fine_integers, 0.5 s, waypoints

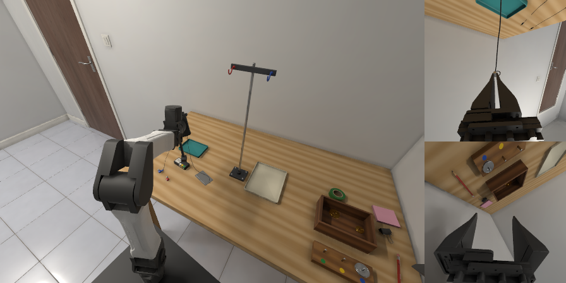R 421 -289 999, 74 24 -63, 17 83 53, 75. L 501 553 1042, 79 53 -32, -61 77 -22, 5. Camera 23 51 1518, 63 46 -62, 59 -81 0
42082,-28854,99900,4887,22601,5599,7500,50108,55348,104170,-7625,17437,2477,507

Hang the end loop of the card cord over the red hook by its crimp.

42085,-28843,99896,4884,22602,5600,7500,48928,48431,116952,-2856,14413,830,0
